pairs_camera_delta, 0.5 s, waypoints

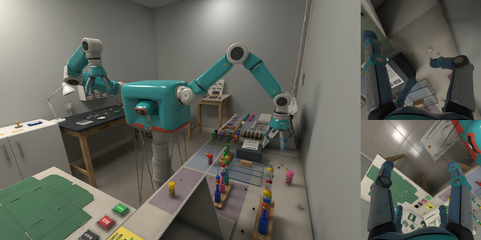R -400 -141 854, 5 95 29, 84 12 -52, 126, tips 0 -73 123, 72 0 123, 0 72 123, -72 0 123. L 481 107 839, 9 93 35, 96 1 -28, 40, tips 0 31 114, 95 0 110, 0 -22 111, -96 0 109. Base. Camera 496, -5 -95 -29

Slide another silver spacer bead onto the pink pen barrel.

R: position x=+0 y=+0 z=+0 | L: position x=+0 y=+0 z=+0 grip=-15 thumb thumb_x=+0 thumb_y=-13 thumb_z=-3 index index_x=+2 index_y=+0 index_z=-1 middle middle_x=+0 middle_y=+3 middle_z=+0 ring ring_x=-1 ring_y=+0 ring_z=-1 | base forward=+0 left=+0 turn_left=+0.0
